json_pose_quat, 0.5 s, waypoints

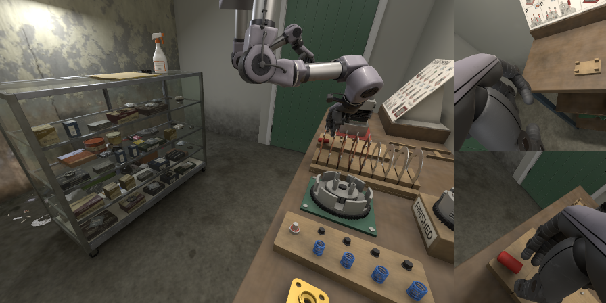R 328 -200 876, 1 3 -100, 31 95 4, 26, tips 15 27 124, 22 67 125, 5 67 125, -11 40 66, -27 38 59. L 430 315 1052, 0 0 -100, -100 0 0, 13, tips 15 -27 109, 23 -66 110, 5 -43 74, -11 -40 66, -27 -37 59. Base. Camera -153 -847 1143, 10 88 -46, 99 -10 1
{"right": {"position": [0.328, -0.200, 0.876], "rotation": [0.004, 0.155, 0.988, 0.018], "gripper": 0.026, "thumb": [0.015, 0.027, 0.124], "index": [0.022, 0.067, 0.125], "middle": [0.005, 0.067, 0.125], "ring": [-0.011, 0.040, 0.066], "little": [-0.027, 0.038, 0.059]}, "left": {"position": [0.430, 0.315, 1.052], "rotation": [0.001, 0.708, -0.706, 0.000], "gripper": 0.013, "thumb": [0.015, -0.027, 0.109], "index": [0.023, -0.066, 0.110], "middle": [0.005, -0.043, 0.074], "ring": [-0.011, -0.040, 0.066], "little": [-0.027, -0.037, 0.059]}, "base": [0.000, 0.000, 0.000]}

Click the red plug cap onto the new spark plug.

{"right": {"position": [0.328, -0.191, 0.857], "rotation": [0.004, 0.151, 0.988, 0.018], "gripper": 0.031, "thumb": [0.015, 0.024, 0.124], "index": [0.022, 0.070, 0.125], "middle": [0.005, 0.070, 0.125]}, "left": {"thumb": [0.015, -0.027, 0.108], "ring": [-0.012, -0.040, 0.065], "little": [-0.027, -0.038, 0.059]}}
